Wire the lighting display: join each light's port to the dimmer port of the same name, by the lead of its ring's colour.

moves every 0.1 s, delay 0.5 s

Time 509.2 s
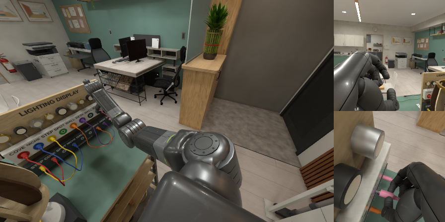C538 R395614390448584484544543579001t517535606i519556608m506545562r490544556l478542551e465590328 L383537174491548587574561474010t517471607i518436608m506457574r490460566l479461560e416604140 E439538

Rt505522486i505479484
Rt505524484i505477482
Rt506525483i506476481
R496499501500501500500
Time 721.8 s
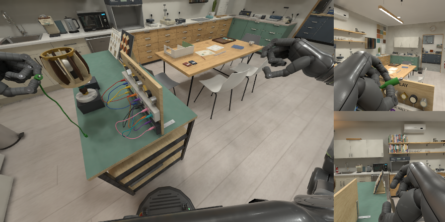C548 R572539336418548531493438578016t517525607i517568608m507543574r490540566l479539560e620597262 L420539314581549531493562422001t518465606i519443607m507455563r490456556l478458550e375598241 E494547

L501499500
L504499500
L506499500
L508499500
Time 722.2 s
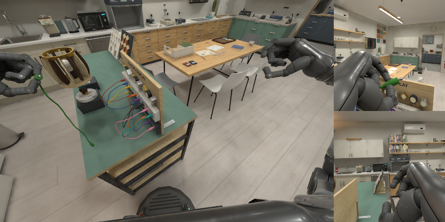C548 R572539336418548531493438578016t517525607i517568608m507543574r490540566l479539560e620597262 L420539314581549531493562422001t518465606i519443607m507455563r490456556l478458550e375598241 E494547

L509499500500499500500
L510499500
L509499500
L509499500
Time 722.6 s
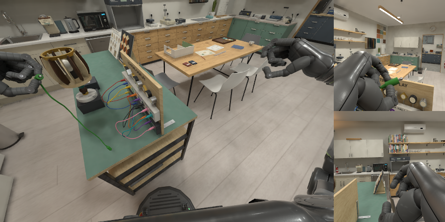C548 R572539336418548531493438578016t517525607i517568608m507543574r490540566l479539560e620597262 L422539314582549531493562422001t518465606i519443607m507455563r490456556l478458550e375598241 E494547

L509499500
L509499500500499500500
L507499500
L505500500
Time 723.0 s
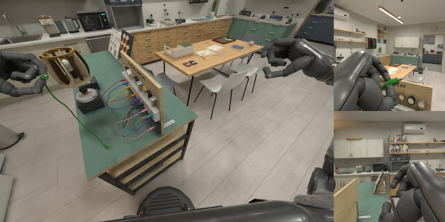C548 R572539336418548531493438578016t517525607i517568608m507543574r490540566l479539560e620597262 L425539314581549532494562422001t518465606i519443607m507455563r490456556l478458550e375598241 E494547

hold
L501499500
hold
hold
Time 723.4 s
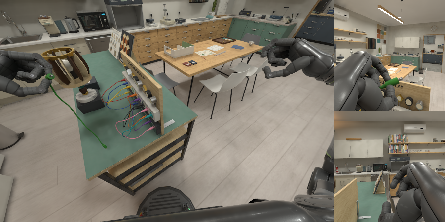C548 R572539336418548531493438578016t517525607i517568608m507543574r490540566l479539560e620597262 L429538314581549533494562422001t518465606i519443607m507455563r490456556l478458550e375597241 E494547

hold
hold
hold
L498508509498497501500
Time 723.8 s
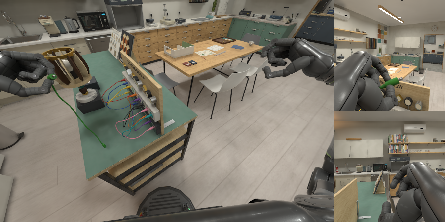C548 R572539336418548531493438578016t517525607i517568608m507543574r490540566l479539560e620597262 L429538314581549533495562421001t518465606i519443607m507455563r490456556l478458550e375597241 E494547

L496518519495493502500
L493529530492488503500
L491534536490486504500t501488494i502512493
L489536542489484505500t501489495i502511494
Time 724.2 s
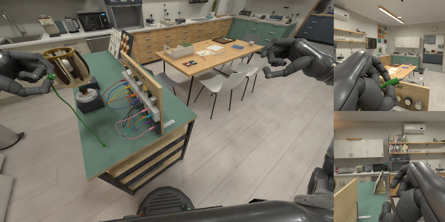C548 R572539336418548531493438578016t517525607i517568608m507543574r490540566l479539560e620597262 L429538314581549533495562422001t518465606i519443607m507455563r490456556l478458550e375597241 E494547

L488535545489484505500t502486493i502513492
L487533546489484504500t503484490i500515489
L487532547488484503500t503481489i504517488e498490522
L486533546488484503500t503479487i505519486e504496528
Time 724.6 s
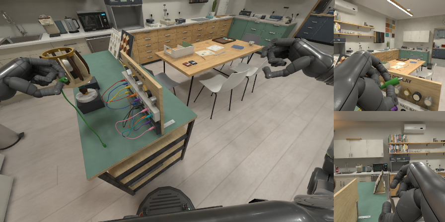C548 R572539336418548531493438578016t517525607i517568608m507543574r490540566l479539560e620597262 L427548324574555538503554416001t518465606i520443608m507455563r490456556l478458550e373596238 E494547

L486536543488484503500t503477485i505521484e509503530
L486541537488484503500t503476484i505522483
L487546530488484502500
L487550521488485501500
